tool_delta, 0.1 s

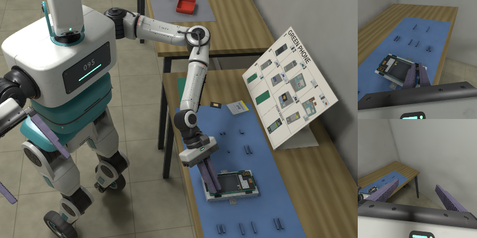R -242 677 402, 70 49 -53, -67 19 -72, 128. L 215 1050 606, 45 71 -54, -76 0 -64, 12. Base. Camera 1102, 7 75 65, 100 -9 0

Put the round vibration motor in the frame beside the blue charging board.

L498500502500500500498 B500500500
